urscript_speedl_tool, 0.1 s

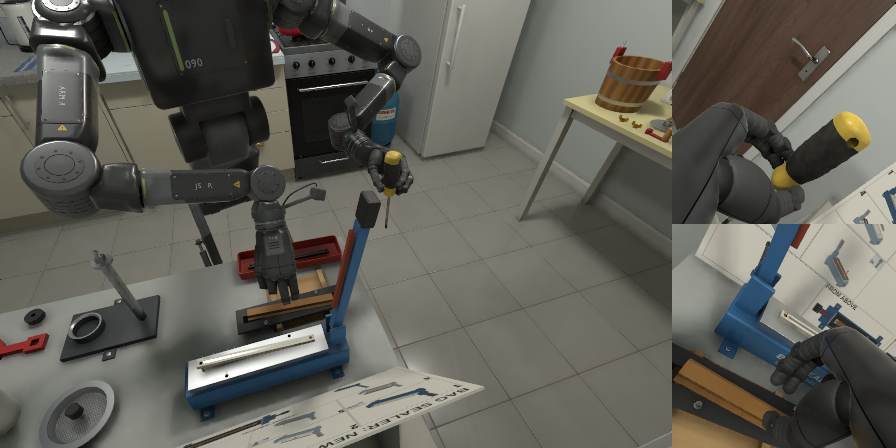R -106 572 427, 0 100 -1, 21 -1 -98, 24, tips 15 27 124, 24 66 125, 7 66 125, -10 40 66, -21 39 59. L 109 422 576, -4 20 -98, -100 0 4, 20, tips 15 -29 124, 23 -63 125, 6 -65 125, -10 -43 56, -22 -42 51. Base. Camera 659, -1 68 74, 100 1 0

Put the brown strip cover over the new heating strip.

speedl(in_tool([-0.002, -0.002, 0.006, 0.00, 0.00, 0.00]), a=5) # right
rq_move(192) # right
set_thumb([0.000, 0.000, 0.000]) # right
set_index([0.000, 0.000, 0.000]) # right
set_middle([0.000, 0.000, 0.000]) # right
set_ring([0.000, 0.000, 0.000]) # right
set_little([0.000, 0.000, 0.000]) # right
speedl(in_tool([0.000, 0.000, 0.000, 0.00, 0.00, 0.00]), a=5) # left
rq_move(240) # left
set_thumb([0.000, 0.000, 0.000]) # left
set_index([0.000, 0.000, 0.000]) # left
set_middle([0.000, 0.000, 0.000]) # left
set_ring([0.000, 0.000, 0.000]) # left
set_little([0.000, 0.000, 0.000]) # left
set_base([0.000, 0.000, 0.00])
